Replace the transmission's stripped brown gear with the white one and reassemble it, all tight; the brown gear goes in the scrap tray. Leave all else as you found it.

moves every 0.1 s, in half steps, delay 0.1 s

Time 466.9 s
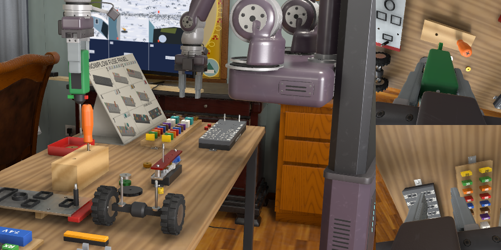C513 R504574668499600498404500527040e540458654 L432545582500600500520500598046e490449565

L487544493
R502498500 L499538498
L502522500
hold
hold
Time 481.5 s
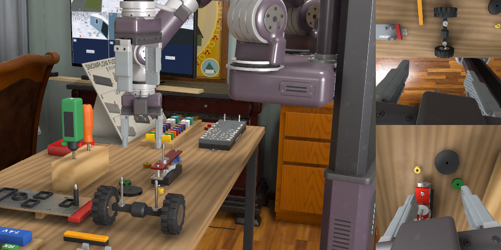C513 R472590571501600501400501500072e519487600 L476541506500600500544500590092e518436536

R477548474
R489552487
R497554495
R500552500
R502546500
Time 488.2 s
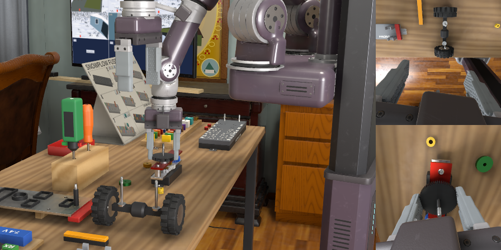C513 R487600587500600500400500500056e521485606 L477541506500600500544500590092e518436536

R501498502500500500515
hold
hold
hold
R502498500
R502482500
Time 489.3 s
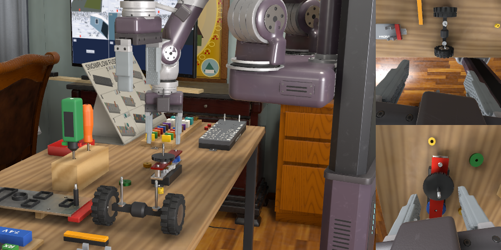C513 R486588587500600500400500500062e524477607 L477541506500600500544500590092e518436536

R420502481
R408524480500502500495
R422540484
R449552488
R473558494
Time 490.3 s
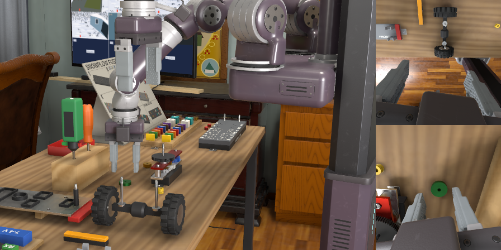C513 R462609581500600500400500501045e511508604 L476541506500600500544500590092e518436536

R502500500
hold
hold
R501508502
R501524502
R501532502
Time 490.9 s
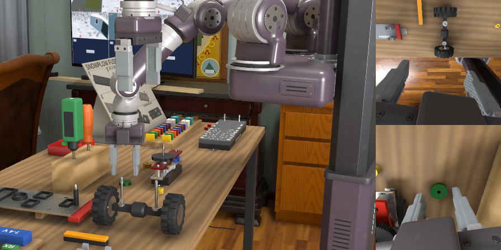C513 R462611581500600500400500501045e511511605 L477541506500600500544500590092e518436536

R503530503
R502518500
R502506500
hold
hold
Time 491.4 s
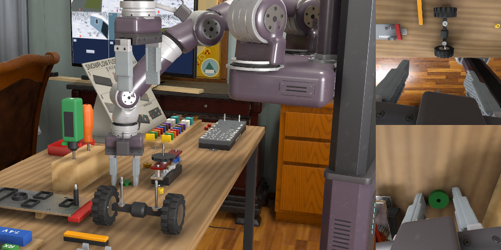C513 R462617581500600500400500501045e511516605 L476541506500600500544500590092e518436536

R504500501500500500460
R504500501500500500460
R501500502500498500469
hold
R501490502
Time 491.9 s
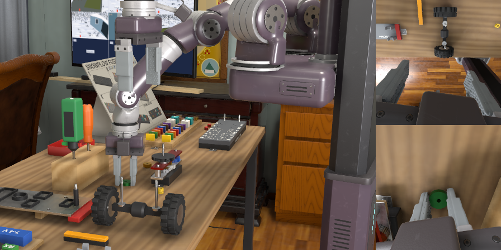C513 R462617582500600500400500500029e511516605 L477541506500600500544500590092e518436536

R502464500
R502434500
R504408501
R514396503
R537402509
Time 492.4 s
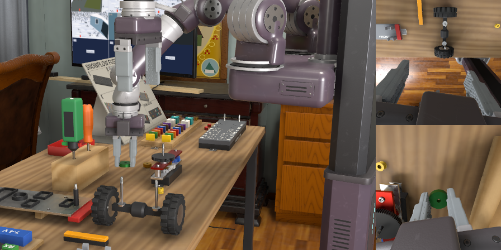C513 R462601582499600500400499500029e512503605 L476541506501600500544500590092e518436536

R560414514
R582432519
R592456522
R582486519500500498500
R558508514
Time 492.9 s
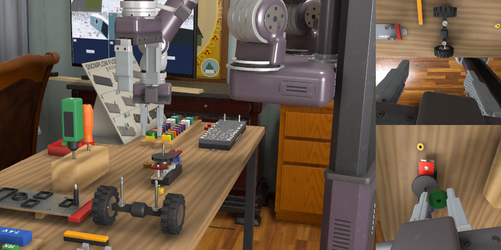C513 R481584586499600500400499500029e522476607 L477541506500600500544500590092e518436536

R529516507
R510514502
R503508503
hold
hold
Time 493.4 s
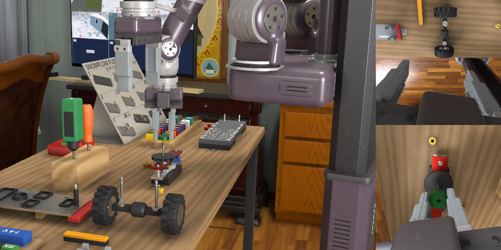C513 R487587587500600500400500500029e525475607 L476541506500600500544500590092e518436536

hold
R502502500
R500506500
R500510500
R502510500
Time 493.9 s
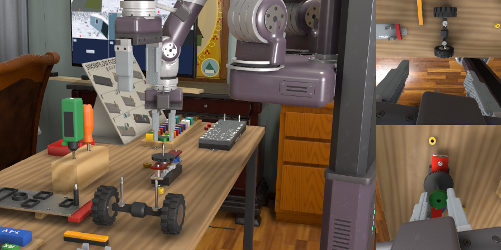C513 R487588587500600500400500500029e524475607 L477541506500600500544500590092e518436536

R504510501
R501510502
R501508502
R502508500
R502510500
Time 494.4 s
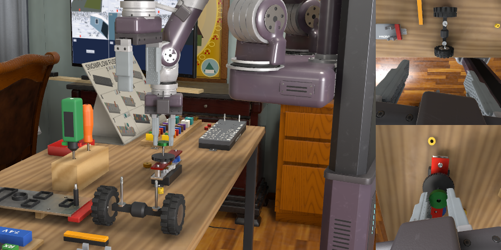C513 R487591587500600500400500500029e523478607 L477541506500600500544500590092e518436536

R502510500
R501510502
R501510502
R502498500
hold
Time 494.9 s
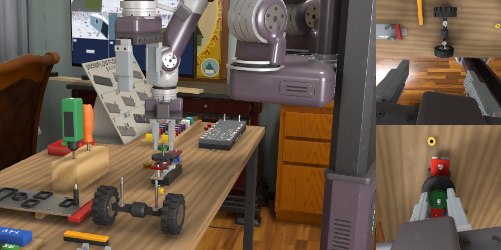C513 R487594587500600500400500500029e523480606 L477541506500600500544500590092e518436536

hold
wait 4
R501498502
R501500504
hold
hold
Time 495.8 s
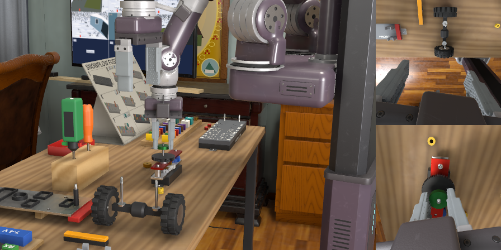C513 R487593587500600500400500500029e523480607 L477541506500600500544500590092e518436536

R501504502
R501508502
R501514502
R501498502
hold
R501500502
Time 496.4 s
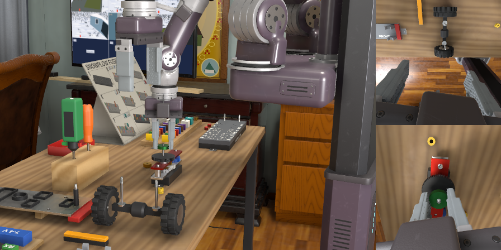C513 R486593587500600500400500500029e523480607 L477541506500600500544500590092e518436536

hold
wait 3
R502500500
hold
hold
R502502500
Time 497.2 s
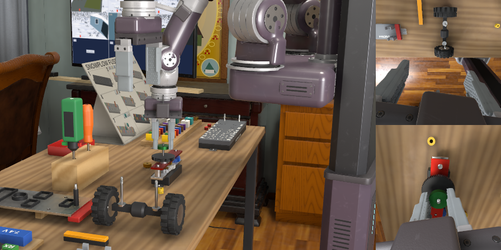C513 R486593587500600500400500500029e523480606 L477541506500600500544500590092e518436536

R502506500
R502510500
R502516500
R502498500
hold
hold
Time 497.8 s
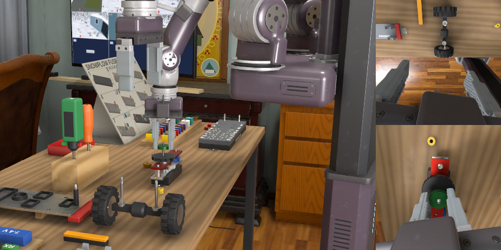C513 R486593587500600500400500500029e523480606 L477541506500600500544500590092e518436536

hold
hold
hold
hold
R501500502
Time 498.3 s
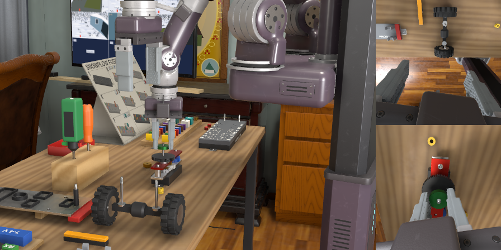C513 R487593587500600500400500500029e523480606 L477541506500600500544500590092e518436536

hold
R503500503
R503502503
R503508503
R501510502
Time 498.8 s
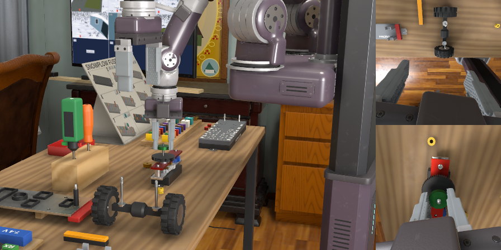C513 R487594587500600500400500500029e523480606 L477541506500600500544500590092e518436536

R501510502
R501510502
R503510503
R503510503
R501508502
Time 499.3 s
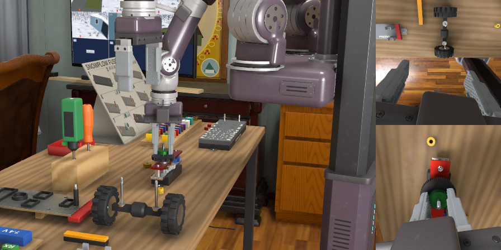C513 R487597587500600500400500500029e522482606 L477541506500600500544500590092e518436536

R501504502
hold
hold
R501498502500500500515
hold
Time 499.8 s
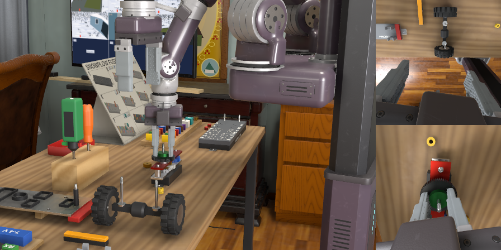C513 R487598587500600500400500500029e521483606 L477541506500600500544500590092e518436536

hold
R502498500
R502490500
R502472500
R502456500
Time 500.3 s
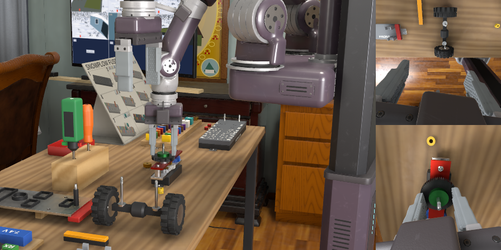C513 R486595587500600500400500500044e522481606 L476541506500600500544500590092e518436536

R504448501
R502454484500500500495
R501474453
R502500431500500500492
R502526422
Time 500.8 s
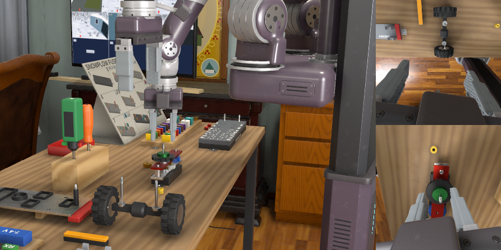C513 R486587580500600500400500500031e525476605 L477541507500600500544500590092e518436536

R501544433
R500552455
R501554478
R502556492
R502554499
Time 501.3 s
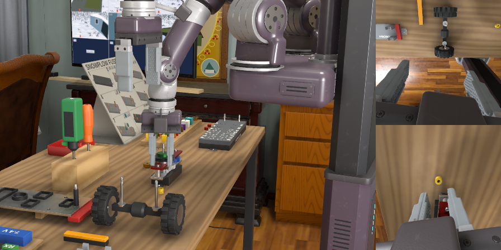C513 R486600567500600500400500500031e523489595 L477541506500600500544500590092e518436537

R502550500
R501536502
R501516502
hold
hold
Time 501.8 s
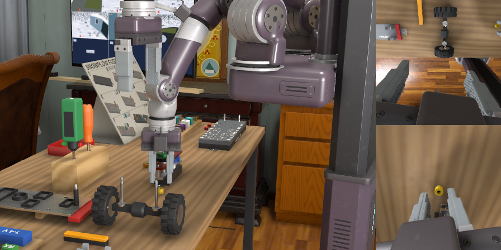C513 R486609567500600500400500500031e522498594 L477541506500600500544500590092e518436536

hold
R502512500
R500528500
R500532500
R502528500
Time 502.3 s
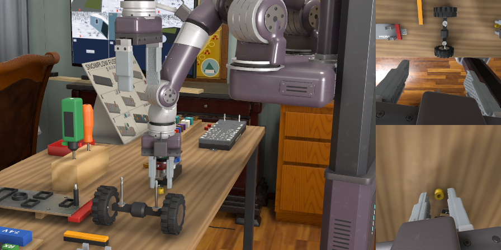C513 R486614567500600500400500500031e521501593 L477541506500600500544500590092e518436536

R502516500
hold
hold
R501498502500500500469
hold
hold
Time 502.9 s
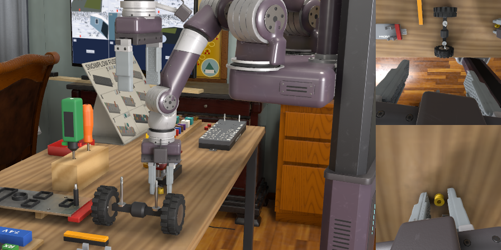C513 R486617567500600500400500500014e521505593 L477541506500600500544500590092e518436536

hold
R502486500
R502460500
R502432500
R501412502
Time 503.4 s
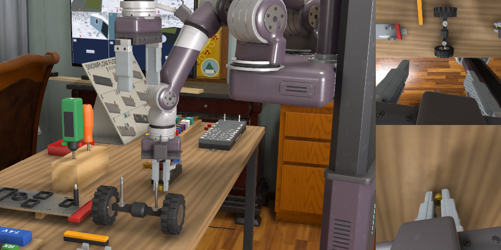C513 R486613567500600500400500501014e521501593 L477541506500600500544500590092e518436536

R503404513
R503406530
R502416552
R503432575
R502458579
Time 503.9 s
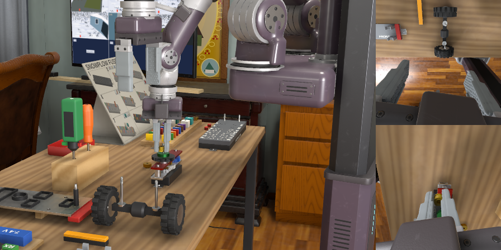C513 R486589573499600499400499500014e525479599 L477541506500600500544500590092e518436536

R503492566
R502512546
R501516521
R503512505
R502504500
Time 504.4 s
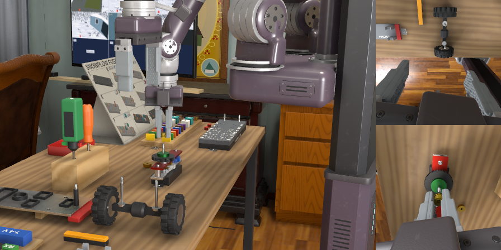C513 R487586587500600500400500500014e525474607 L477541506500600500544500590092e518436536

hold
hold
hold
R502504500
R500508500
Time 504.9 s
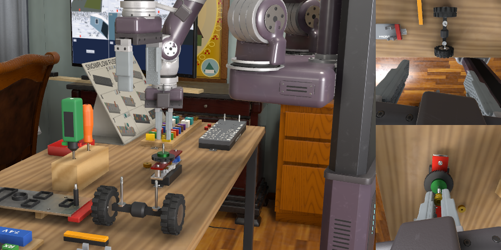C513 R487587587500600500400500500014e524475607 L477541506500600500544500590092e518436536

R500510502
R501510502
R504510501
R504508501
R501508502
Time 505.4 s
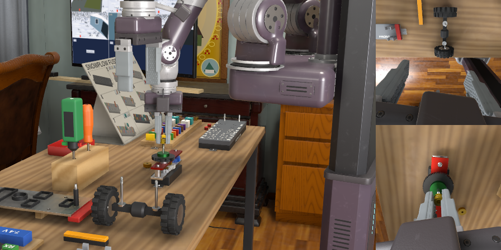C513 R487590587500600500400500501014e524477607 L477541506500600500544500590092e518436536

R501510502
R502510500
R502510500
R502510500
R502510500
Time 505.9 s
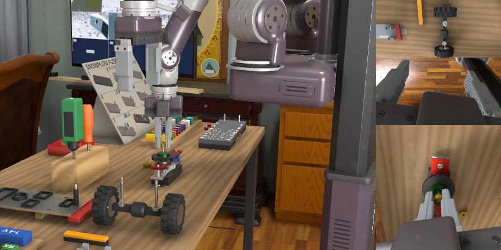C513 R487593587500600500400500500014e523479606 L477541506500600500544500590092e518436536

R501510502
R501508502
R502508500
hold
hold
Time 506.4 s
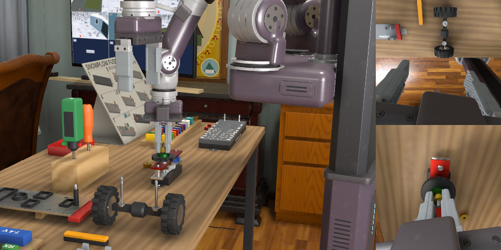C513 R486596587500600500400500500014e522482606 L477541506500600500544500590092e518436536

R503498503500500502514
hold
R502498500500500500500
R502476500
R502444500500500500503
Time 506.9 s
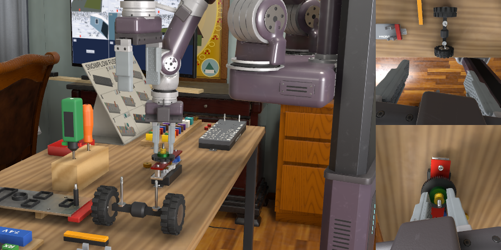C513 R487596587500600500400500500028e522481606 L477541506500600500544500590092e518436536

R496440518500494500500
R486460544500486500503
R473486570500476500500
R465508586502470500504
R462522592502466500500
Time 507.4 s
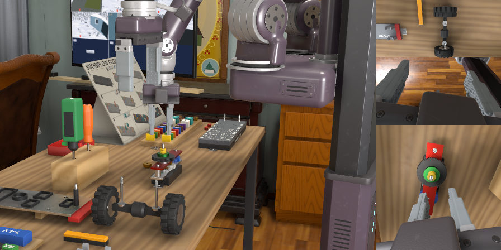C513 R483585596499600499401499490034e523473613 L477541506500600500544500590092e518436536

R464530592502464500500
R471536578502472500500
R481546553502482500500
R491554529
R497558514501498502500
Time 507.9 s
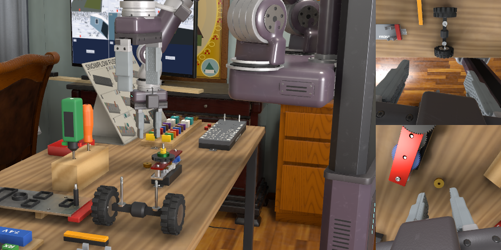C513 R474596618501600500407500463038e514484625 L476541506500600500544500590092e518436536

R499556504
R502550500500500502500
R504534501
R503514503
hold
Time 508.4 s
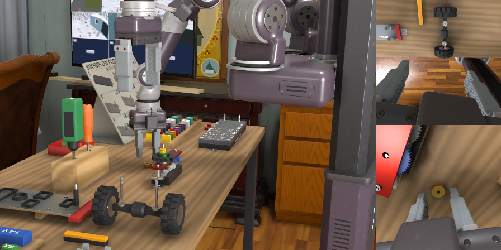C513 R474609618500600500407500462038e511493625 L476541506500600500544500590092e518436536

hold
R502514500
R502528500
R502532500
R502528500
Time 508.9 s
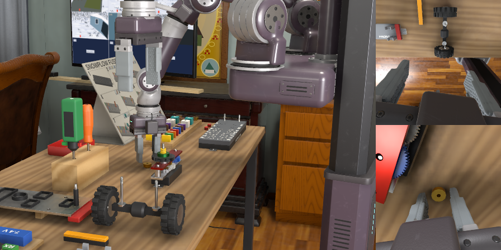C513 R474613619500600500407500462038e511496625 L477541506500600500544500590092e518436536

R502516500
hold
hold
R504498501500500500462
hold
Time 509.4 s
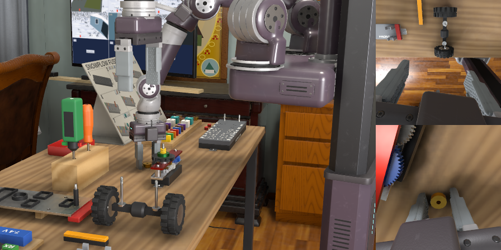C513 R474617619500600500407500462038e510500625 L477541506500600500544500590092e518436536

hold
hold
R502494500
R502470500
R502442500
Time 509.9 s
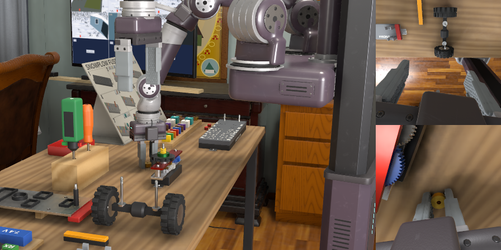C513 R474615619500600500407500462022e510499625 L476541506500600500544500590092e518436536

R502414499
R505402497500498500500
R510412486500492500500
R515434473500486498500
R517454461500476498500
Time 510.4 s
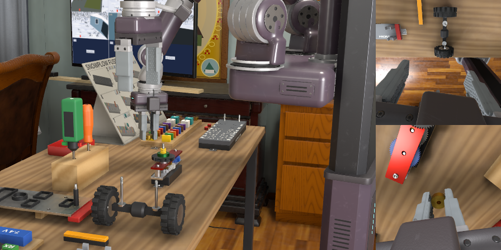C513 R475593616498600500409499459022e515481625 L477541506500600500544500590092e518436536

R521466454500466498500
R524474448500462500500
R527478445498462500500
R528478443499464498500
R526478442500464500500
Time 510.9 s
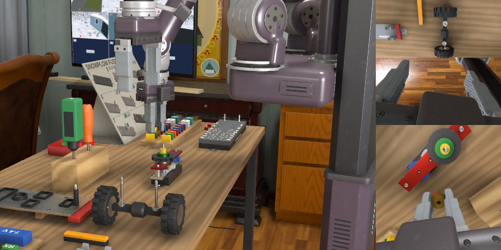C513 R481585602499600500427500432022e521473617 L477541506500600500544500590092e518436536

R525480444500462500500
R525484446498464500500
R520504459498474500500
R512522474500482500500
R507524487
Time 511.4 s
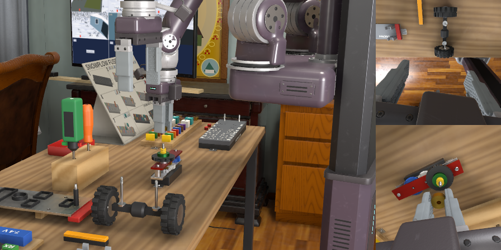C513 R487584588500600500453500412022e525472608 L477541506500600500544500590092e518436536

R503518497498498500500
hold
hold
hold
hold
hold
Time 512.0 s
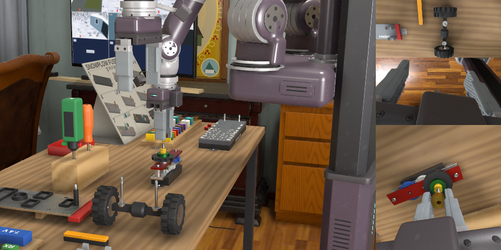C513 R487587587500600499453499412022e524474607 L477541506500600500544500590092e518436536

R502502500
R502506500
R501510502
R501510502
R502510500
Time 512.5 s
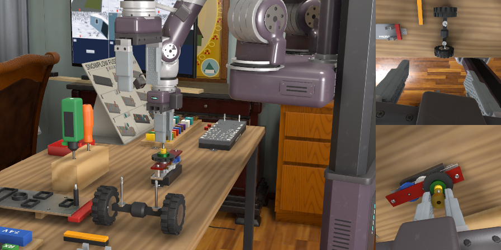C513 R487589587500600500453500412022e524476607 L477541506500600500544500590092e518436536

R502508500
R502508500
R501510502
R501510502
R502506500
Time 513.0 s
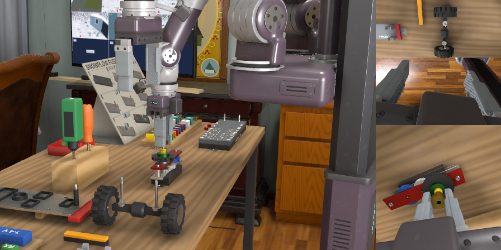C513 R487592587500600500453500412022e523478607 L477541506500600500544500590092e518436536

R502502500
hold
hold
R502498500500542500500
R502498500500586500500
R502498500500600500500
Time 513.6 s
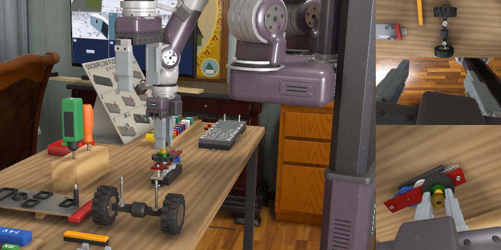C513 R487592587500600500435500424022e523478606 L477541506500600500544500590092e518436536

R502498500500600500500
R502498500498602500500
R502498500498602500500
R502498500498600500500
R502498500498600500500e503506503 Le498498500
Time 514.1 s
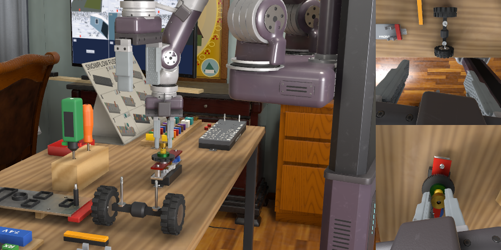C513 R486592587500600500400500502022e523478606 L477541506500600500544500590092e518436536

R504498501499600498500
R504498501499600498500
R504498501499602498500
R504498501498602500500
R504498501498602500500
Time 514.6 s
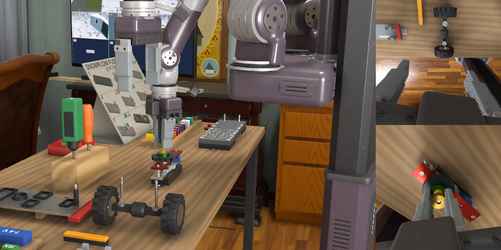C513 R486592587500600500445500584022e523479606 L476541506500600500544500590092e518436536

R504498501499600498500
R504498501498600500500
R504500499498602500500
R504500499496602499500
R504500499496600499500
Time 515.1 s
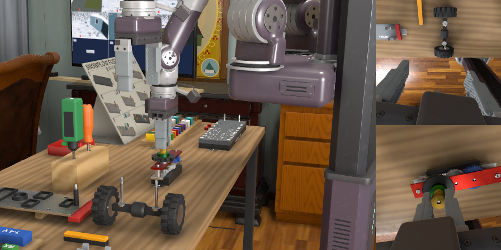C513 R486593587500600500548500588022e523479606 L476541506500600500544500590092e518436536

R504500499498600500500
R504500499498602500500
R502500499498602500500
R502500499498600500500
R502500499498600500500
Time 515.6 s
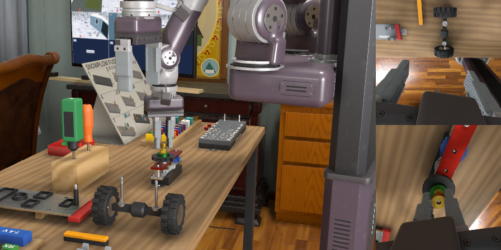C513 R486593587500600500598500519022e523479606 L476541506500600500544500590092e518436536

R502500499498602500500
R502500499498602500500
R502500499498594500513
R502500499498558500500
hold
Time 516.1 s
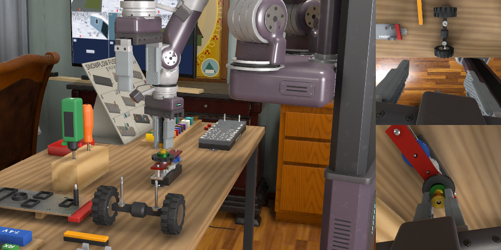C513 R487593587500600500569500428035e522479606 L477541506500600500544500590092e518436536

hold
R501498502500492500500
R501498502500456500500
R502498500500418502500
R502498500500402502500
